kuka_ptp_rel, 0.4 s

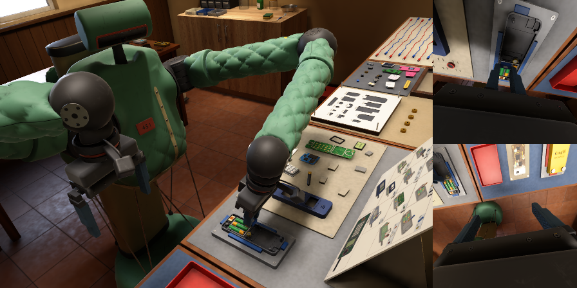R joints -1 117 22 123 -57 91 -142, 529 -438 260, 0 0 -100, 0 -100 0, 110. L joints 105 11 -99 98 -62 84 -101, 636 -178 53, -24 1 -97, -5 -100 0, 21. Torso joints 493. Camera 954 -671 659, -53 65 -54, 81 57 -11

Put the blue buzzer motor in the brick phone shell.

L: PTP_REL {A1 -0.74, A2 -0.18, A3 -0.40, A4 -0.10, A5 -0.73, A6 -0.49, A7 -0.03}
L: GRIP(17.4)
